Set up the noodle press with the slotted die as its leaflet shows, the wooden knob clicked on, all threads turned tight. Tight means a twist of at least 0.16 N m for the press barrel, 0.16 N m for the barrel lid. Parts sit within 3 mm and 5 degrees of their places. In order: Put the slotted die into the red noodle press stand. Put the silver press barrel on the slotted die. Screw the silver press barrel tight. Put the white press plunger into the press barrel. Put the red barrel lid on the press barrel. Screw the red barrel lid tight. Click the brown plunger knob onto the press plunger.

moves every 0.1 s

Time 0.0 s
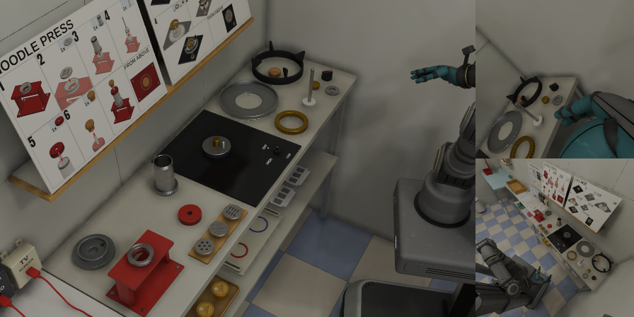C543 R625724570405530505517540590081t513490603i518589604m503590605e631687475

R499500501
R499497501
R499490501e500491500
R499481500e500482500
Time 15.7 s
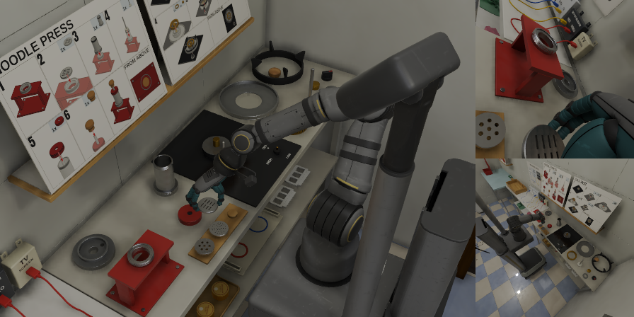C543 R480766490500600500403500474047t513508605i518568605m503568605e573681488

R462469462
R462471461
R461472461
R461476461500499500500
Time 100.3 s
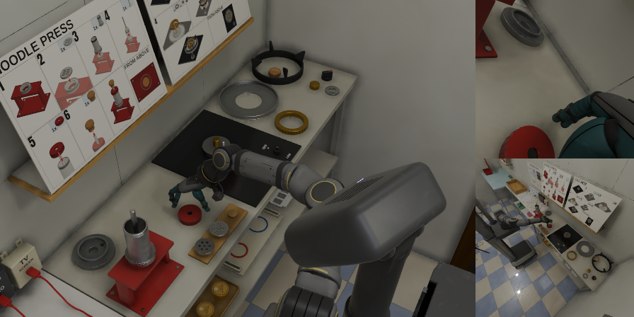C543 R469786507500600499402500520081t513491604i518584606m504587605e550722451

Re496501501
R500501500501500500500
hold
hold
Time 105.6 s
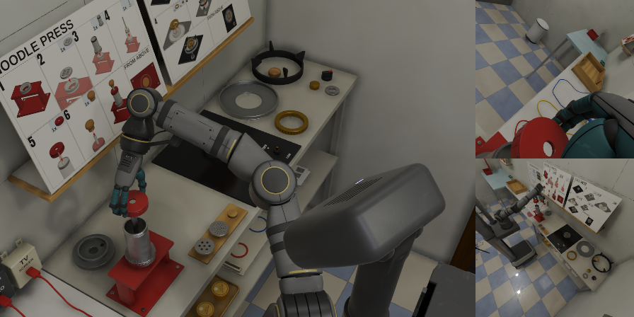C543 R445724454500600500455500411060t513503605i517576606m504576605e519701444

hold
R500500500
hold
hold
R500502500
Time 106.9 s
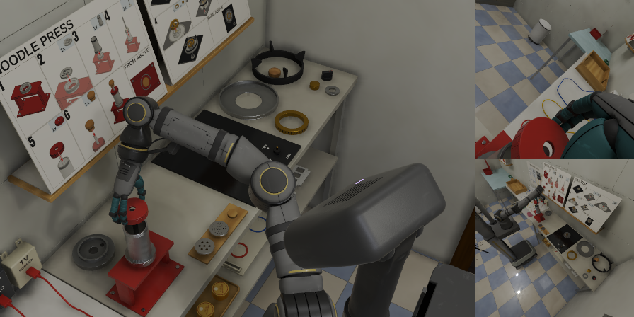C543 R444729453503600499456501410060t513503605i517575606m504576605e519703445

R500506501
R500506500
R500506500
R500506500
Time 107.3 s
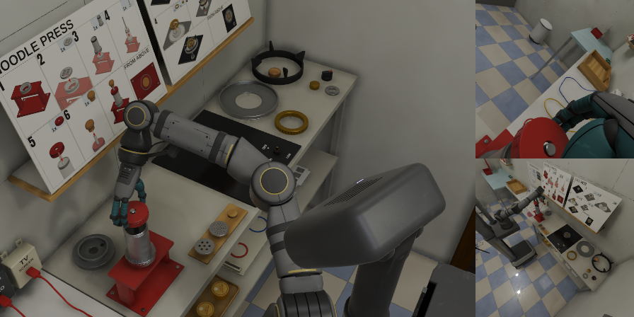C543 R444732454504600499456501410060t512503605i517575606m504576605e519704446

R500506500
R500506500
R500506500
R500506500
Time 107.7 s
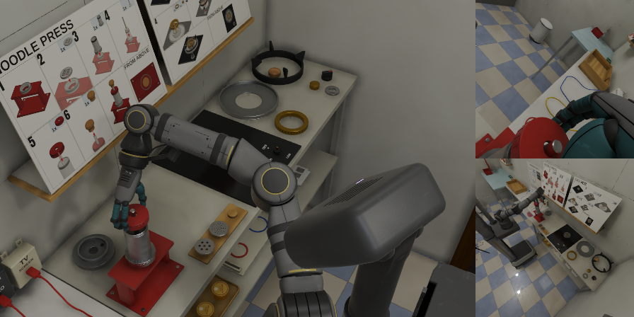C543 R444734454504600499456501410060t512503605i517575606m504576605e520704446

R500506500t501515500i500492500m500495500
R500506500
R500506500
R500506500
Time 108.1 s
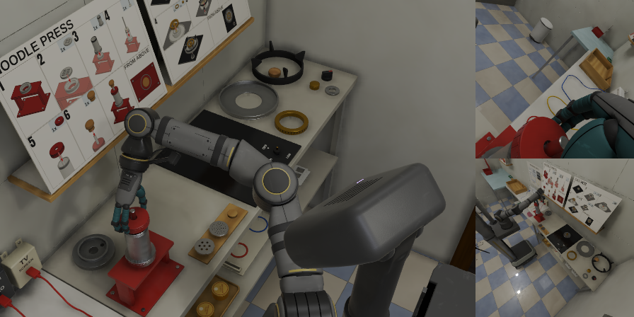C543 R444737454504600499456501410060t513503605i517576606m504576605e520705447

R500506500
R500506500
R500506500
R500506500
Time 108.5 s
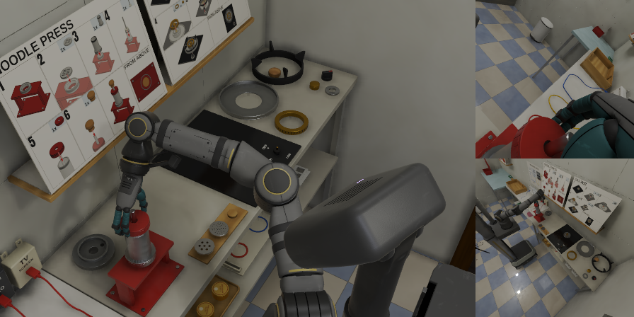C543 R444739453504600499456501410060t513503605i517576606m504576605e521706447

R500506500
R500506500
R500506500
R500504500
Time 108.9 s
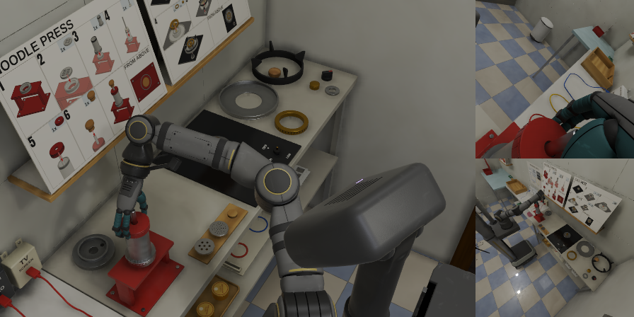C543 R444741453504600499456501410060t512503605i517575606m504576605e521707448

R500499500
hold
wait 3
Rt503515499
R500499500500500501500
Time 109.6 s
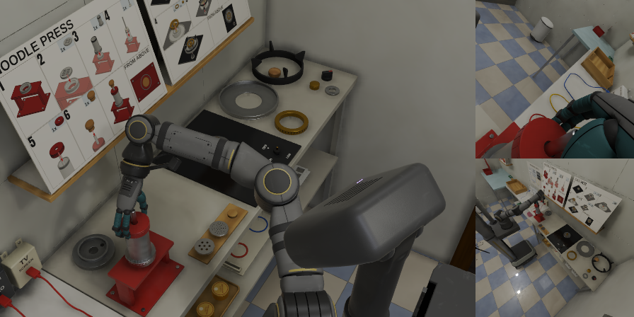C543 R444741454504600499456501410060t512503605i517575606m504576605e521707448

R501499500500501503500
R501499500500510504500
R501499499501530503500
R500499499501547501500
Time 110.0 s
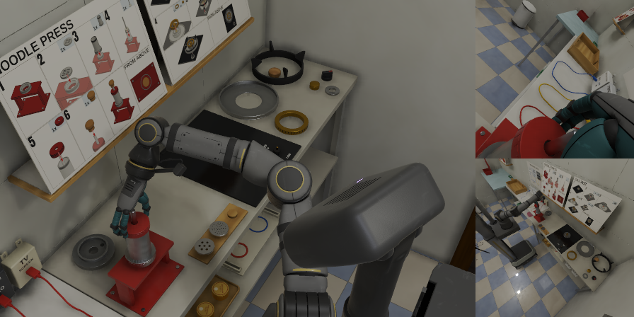C543 R444741454500600500437500423060t514503604i518576606m504576605e528705448

R500499499500556500500
R500499500499558500500t500514500i500491500
R500499500499559500500
R499499500500559501500
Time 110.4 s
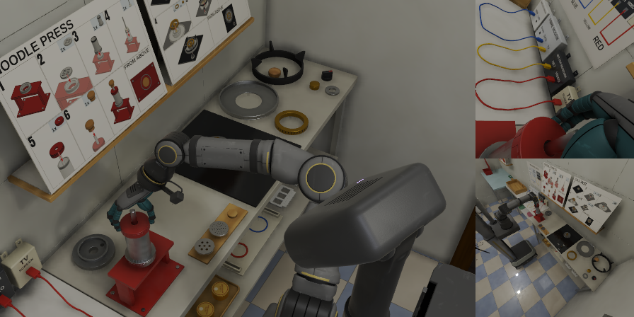C543 R444741453501600500403501477060t513503604i518576605m504576605e542690437

R499499500500559501500
R499500500500559500500
R500501500500559499500
R500501500500558499500
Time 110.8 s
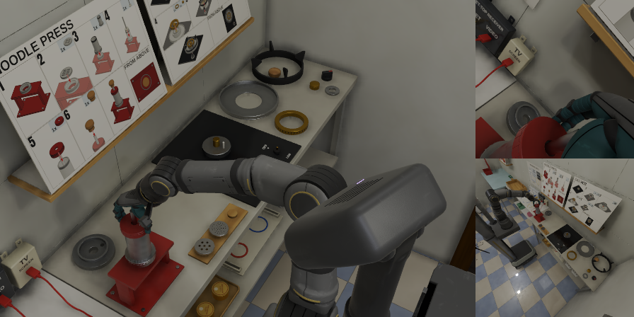C543 R444741453501600499419501558060t512503604i518576605m504576605e534671409

R500500500500555500500
R500499501501553500500
R500499502501555500500
R500499502501558499500
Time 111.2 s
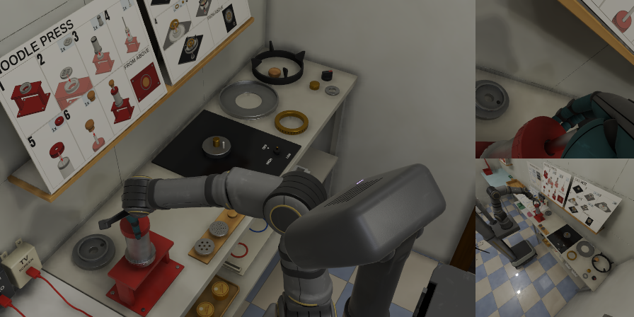C543 R444741453500600498476502597060t513504604i518576605m504577605e525670404

R500500501501559499500e469521545
R500500501501559499500e463529547
R501500501501559499500e459535541
R501500501500559499500
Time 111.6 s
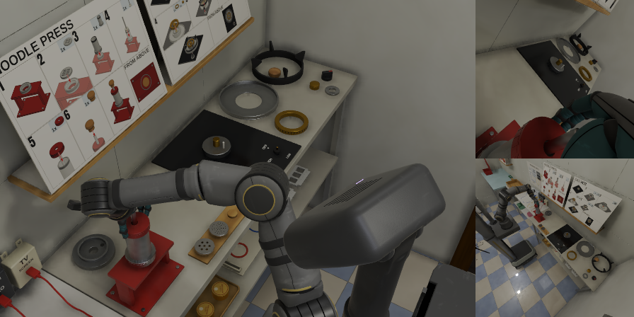C543 R444741454499600499550501587060t513503604i518576605m504576605e513679420

R501500501500559498500t502514500i499491500
R501500501500554498500
R501500500500535499500
hold
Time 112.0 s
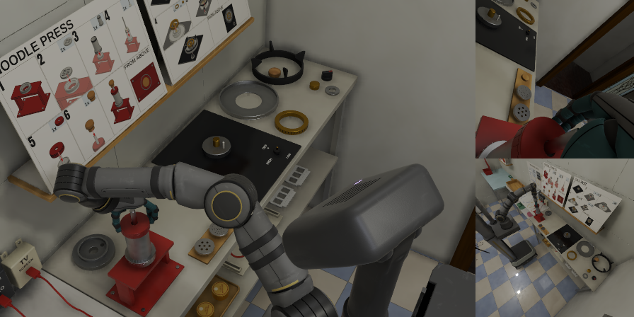C543 R444741454500600499590501544060t514503605i518576605m504576605e499691425

R501500500500503500500
hold
hold
Rt500510500i499494500m500497499
R501500501501495499500t500503500i500498500m500499500
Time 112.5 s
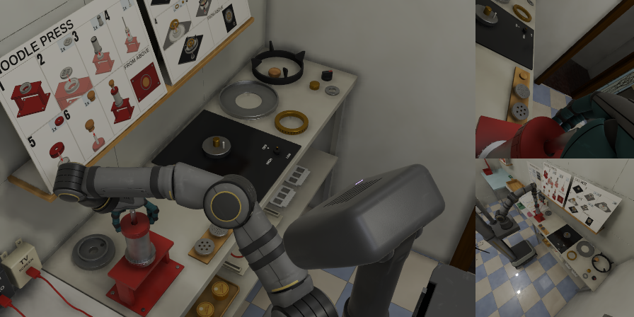C543 R444741454500600499590500544061t514503605i518576605m504576605e498691425

R501500501501476500500t500499500i500501500m500501500
R501499501500455500500t500499500i500502500m500502500
R501499500500441500500t500499500i500502500m500502500
R501499500500437500500t500498500i500503500m500503500e547466483
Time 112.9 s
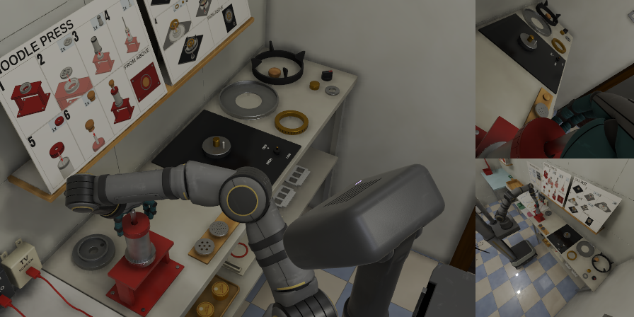C543 R444741454500600500560500580065t515500604i517577605m504577605e508684423

R500499500500437500500t499496500i500505500m500505500
R500499500500437500500t498495500
R500500500500437500500t498498500m500503500
R500500500500437500500
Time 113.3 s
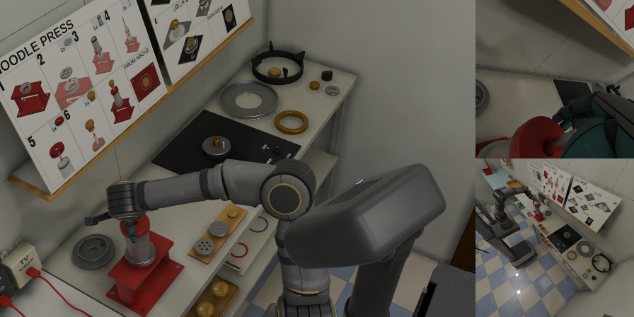C543 R444741454501600500483500599075t513495604i517582605m504582605e526674416

R500500500499437501500e550509519
R499499501499437501500
R499497502499437502500
R499497502500437502500e535564565
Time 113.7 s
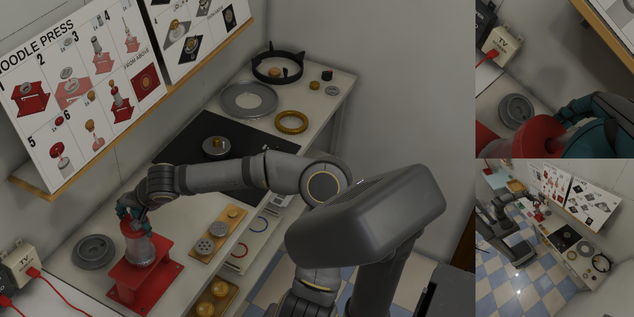C543 R444741454502600500417501555074t513496604i517582605m504582605e543682428

R500498501499437501500
R500500501499437501500
R500501500499437500500e479554536
R499501500499437500500e465533522
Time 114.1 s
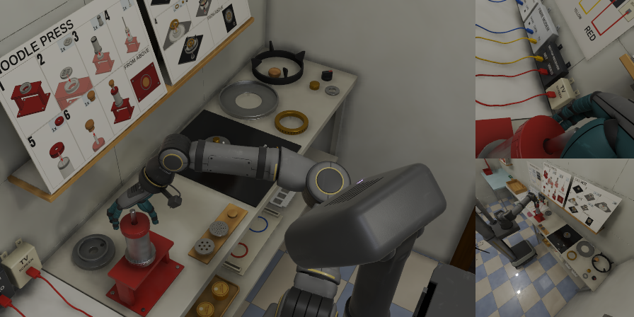C543 R444741454501600501403501477074t513496604i517582605m504582605e545706447

R499500500499437500500e454515511
R499500500499437500500e444509505
R500500500499437500500e438501496
R500500500500440500500t500504500i500497500m500497500e437496489
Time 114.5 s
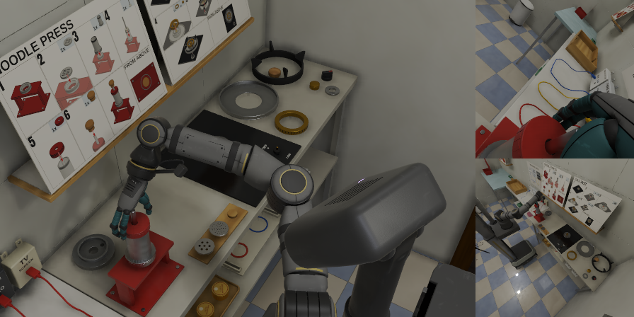C543 R444742454500600500450500413074t513496604i517582605m504582605e525711450

R500498499500459500500t500506500i500495500m500495500
R500497499500479500500i500495500
R500498500501493499500t500505500i500495500m500495500
R500499501501497499500t500506500i500495500m500495500e496495495
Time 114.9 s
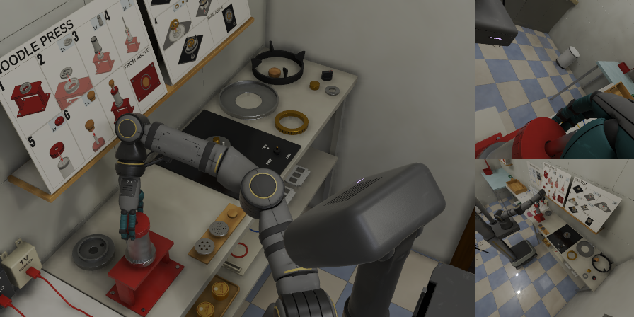C543 R444741454500600500486500401063t513501604i517577605m504577605e514710447

R500500500501498499500t500501500i500499500m500499500e496494496
R500499500500501500500t500506501i500496501m500499500e501493497
R500499500500521500500t500511501i500493501m500497500
R500500501500544500500t500516500i500490501m500496500
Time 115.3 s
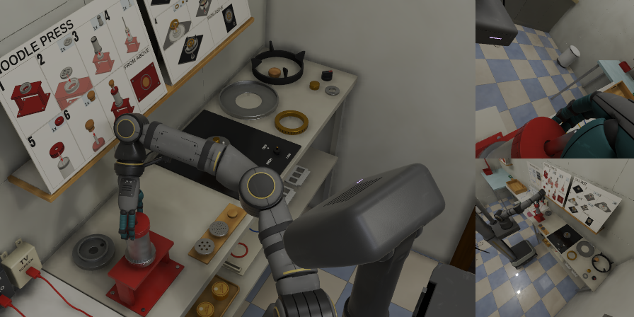C543 R444741454500600500480500402062t513502605i518576606m504577605e515707446

R501500500500559500500i500490500m500495500
R500499500500564500500
R499499500500565501500
R499499500500565501500i499490500
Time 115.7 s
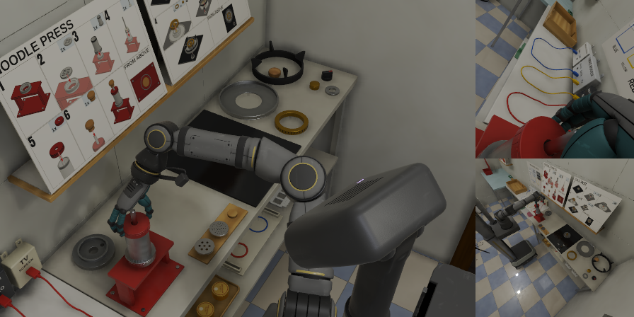C543 R444741454501600501416501445060t513503605i518576605m504576606e536695442

R499500500500564501500
R499500501500564501500
R499500501500564501500
R499501501500563500500
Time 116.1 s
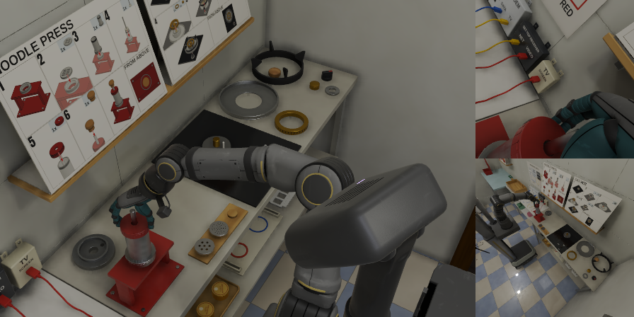C543 R444741454501600500403501525060t513503605i518576605m504576606e538675418

R499501501500558500500
R500500501500553500500
R500499501500552500500
R500500502501555500500
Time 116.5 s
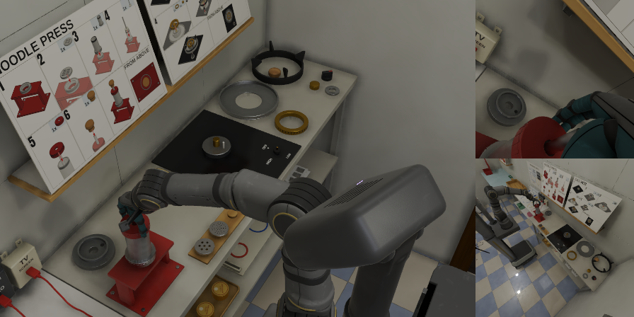C543 R444741453500600498444502583060t512503605i518576605m503576606e527669400

R500500502501560499500
R500500502501563499500e470521548
R500500502501564499500e462531553
R500500502501564499500e457538549
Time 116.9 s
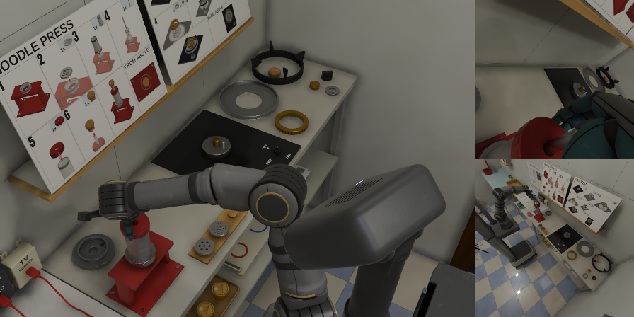C543 R444741454499600499519501598060t512503605i518576605m503576606e517675415

R501500502501564498500t502515499
R501501502500564498500
R502501501500556498500
R502501501500534498500
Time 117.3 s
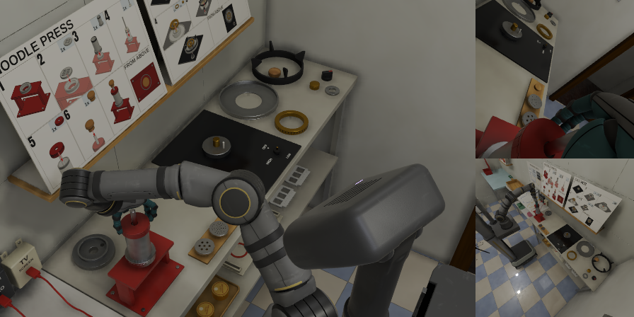C543 R444741454499600500584501554060t512503604i518575605m503576606e501689425

R501501500500514498500
hold
Rt503515500i499492500
R501500501
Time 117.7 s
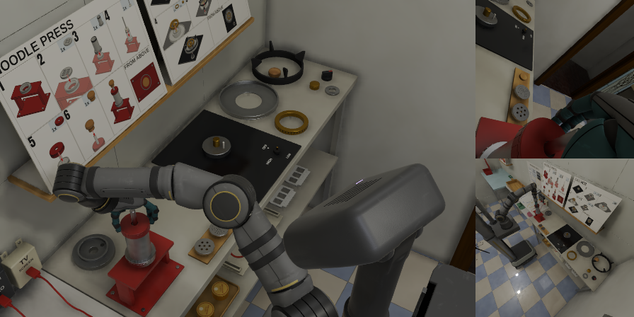C543 R444741454500600500590500543060t513503604i518575605m503576606e498692425

Rt501509500i499495500m500498499
R501500501500499500500t500502500i500499500m500499500
R501500501500490500500t499499500i500501500m500501500
R500500501500469500500t500499500i500502500m500502500
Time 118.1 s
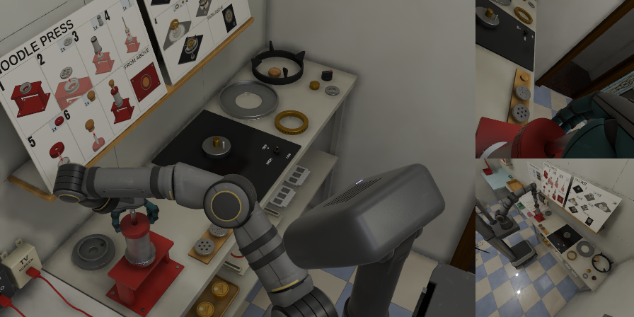C543 R444741454500600500588500547063t513501604i517576605m503576605e499691425

R500500501499450500500t500499500i500502500m500503500
R501499500500440500500t500498500i500503500m500503500
R501499499500438500500t499494500i500505500m500505500
R500499499500437500500e550471479
